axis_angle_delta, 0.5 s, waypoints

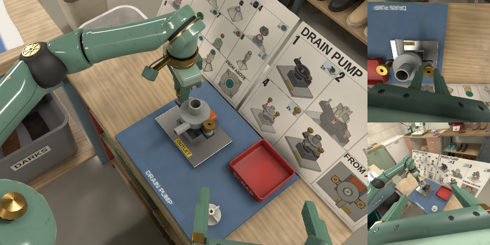R 396 -187 447, 74 45 -50, 52 -86 -1, 110. L 637 113 142, 0 0 -100, 45 89 0, 25. Base. Camera 255 -184 831, 40 30 -87, 62 -78 2

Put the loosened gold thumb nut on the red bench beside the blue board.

right position: 0.0 0.0 0.0
left position: 0.0 0.0 0.0; rotation: -0.04 -0.02 -1.00 12.0; gripper: 3.6
base: 0.0 0.0 0.0
